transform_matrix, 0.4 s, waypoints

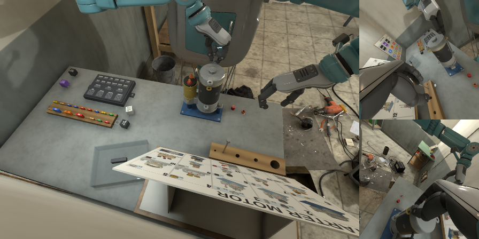R 340 59 253, 0 1 -100, 25 97 1, 0, tips 15 35 124, 16 57 126, 6 44 69. L 496 250 262, 0 0 -100, -24 97 0, 36, tips 15 -21 124, 24 -72 125, 6 -72 125. Base. Camera 847 83 668, -49 -16 -85, -26 97 -4
right matrix: -0.967 0.254 0.001 0.340 0.254 0.967 0.009 0.059 0.001 0.009 -1.000 0.253; gripper: 0.000; thumb: 0.015 0.035 0.124; index: 0.016 0.057 0.126; middle: 0.006 0.044 0.069
left matrix: -0.971 -0.239 0.002 0.496 -0.239 0.971 0.003 0.250 -0.003 0.002 -1.000 0.262; gripper: 0.036; thumb: 0.015 -0.021 0.124; index: 0.024 -0.072 0.125; middle: 0.006 -0.072 0.125
base: 0.000 0.000 0.000

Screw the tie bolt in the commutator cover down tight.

right matrix: -0.451 0.892 0.012 0.340 0.892 0.451 0.005 0.059 -0.001 0.013 -1.000 0.253; thumb: 0.017 0.044 0.121; index: 0.018 0.045 0.121; middle: 0.006 0.044 0.065
left matrix: -0.971 -0.239 0.002 0.495 -0.239 0.971 0.004 0.249 -0.003 0.003 -1.000 0.262; thumb: 0.016 -0.021 0.124; index: 0.023 -0.072 0.125
